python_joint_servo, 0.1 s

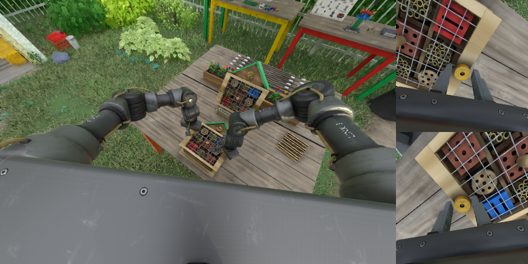R joints 75 10 -126 100 -54 -21 -128, 385 -116 116, 0 0 -100, 81 59 0, 38. L joints 61 10 -90 67 -74 -25 130, 505 96 119, 0 1 -100, 26 97 1, 38. Torso joints 909. Base. Camera 115 8 846, 48 6 -88, 12 -99 0
right.servo_j([1.301, 0.181, -2.204, 1.750, -0.936, -0.371, -2.239])
right.gripper.move(0.038)
left.servo_j([1.061, 0.168, -1.566, 1.177, -1.293, -0.429, 2.261])
left.gripper.move(0.038)
torso.move(0.909)
base.move(0.000, 0.000, 0.000)

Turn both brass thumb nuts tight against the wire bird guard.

right.servo_j([1.300, 0.182, -2.203, 1.749, -0.936, -0.371, -2.232])
right.gripper.move(0.017)
left.servo_j([1.061, 0.166, -1.566, 1.174, -1.293, -0.429, 2.259])
left.gripper.move(0.016)
